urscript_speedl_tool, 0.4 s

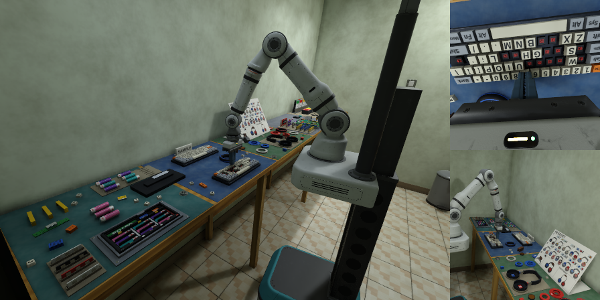R 53 477 1070, 1 100 0, -62 0 -79, 2. Base. Camera 523, 1 36 93, 100 -3 0

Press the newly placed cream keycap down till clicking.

speedl(in_tool([0.000, 0.000, 0.026, 0.00, 0.00, 0.00]), a=5)
rq_move(242)
set_base([0.000, 0.000, 0.000])
